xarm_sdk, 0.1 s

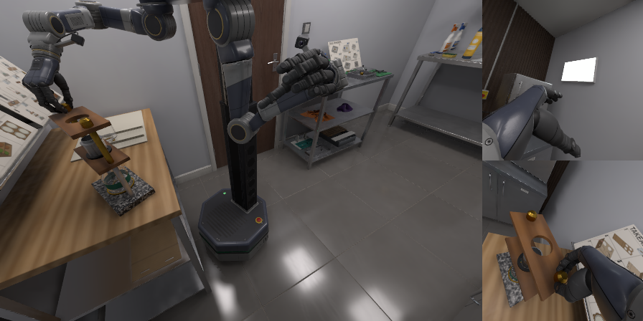R 502 -138 1180, 0 -1 -100, 73 68 0, 18, tips 15 30 124, 24 63 125, 6 63 125, -10 41 57, -22 41 52. L 239 477 1280, 92 -28 -26, -38 -63 -67, 96, tips 15 12 123, 21 -106 124, 4 -106 125, -13 -107 122, -28 -104 102. Base. Camera 497 667 1385, -53 -58 -62, -71 70 -5
right.set_servo_cartesian([501.9, -138.0, 1180.4, -179.8, 0.3, 132.9])
right.set_gripper_position(159)
right.move_thumb(14.6, 30.0, 124.0)
right.move_index(24.0, 62.8, 125.3)
right.move_middle(6.2, 63.2, 125.0)
right.move_ring(-9.6, 41.5, 56.7)
right.move_little(-21.7, 41.5, 51.6)
left.set_servo_cartesian([239.2, 477.2, 1280.5, -110.8, -43.8, -92.2])
left.set_gripper_position(850)
left.move_thumb(15.0, 12.0, 123.1)
left.move_index(21.1, -105.7, 124.2)
left.move_middle(4.0, -106.2, 125.3)
left.move_ring(-12.5, -106.9, 121.5)
left.move_little(-28.1, -104.4, 102.2)
base.move(0.0, 0.0, 0.0)

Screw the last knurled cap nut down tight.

right.set_servo_cartesian([502.1, -137.1, 1180.0, -179.8, 0.3, 114.0])
right.set_gripper_position(29)
right.move_thumb(16.9, 46.3, 118.7)
right.move_index(22.9, 54.5, 123.3)
right.move_middle(6.3, 55.2, 122.0)
right.move_ring(-9.7, 41.9, 55.8)
right.move_little(-21.2, 41.0, 51.9)
left.set_servo_cartesian([239.4, 477.4, 1280.5, -110.9, -43.8, -92.1])
base.move(-0.1, 0.0, 0.0)
